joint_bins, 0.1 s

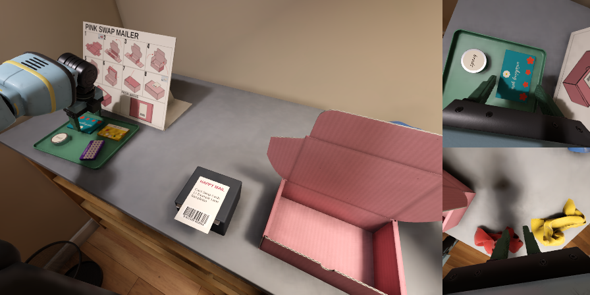R joints 136 80 -92 112 94 -97 -7, 442 -442 162, 7 -2 -100, 63 -78 6, 28. L joints 115 48 -94 45 69 -80 84, 626 610 34, 4 41 -91, 99 -11 -1, 81. Torso joints 357. Base. Head 14 46. Camera 210 20 459, 67 17 -72, 24 -97 0

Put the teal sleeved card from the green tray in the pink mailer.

128 128 128 128 128 128 128 66 127 127 128 126 128 129 128 189 128 128 128 128 128 128
